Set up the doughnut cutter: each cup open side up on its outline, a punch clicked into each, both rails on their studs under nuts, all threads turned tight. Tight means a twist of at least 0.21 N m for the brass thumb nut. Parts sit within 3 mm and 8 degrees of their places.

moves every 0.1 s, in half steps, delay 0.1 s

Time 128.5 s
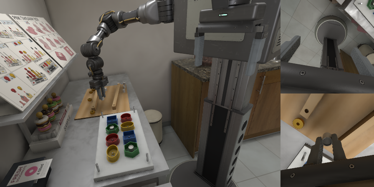C526 R433603456500600500546500589020e453497502 L546529338500600500439500579110e577423297

R535498383500478500500
R535498383498476499500
R536500386500476500500
R535500383500476500500e473506389
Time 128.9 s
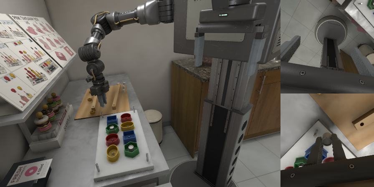C526 R440603434500600500533500594020e445499484 L546529338500600500439500579110e577423297

R535500383500478500500
R535500383498478499500
R535500383500478500500
R537500385500476500500
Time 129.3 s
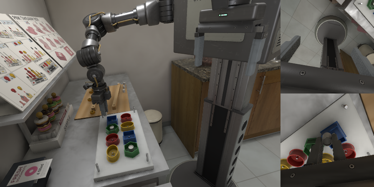C526 R446603412500600500518500598020e441501463 L546529338500600500439500579110e577423297

R535498383500476500500
R535498383500476500500e514502384
R535500383500476500500e521498382
R537500385499478502500
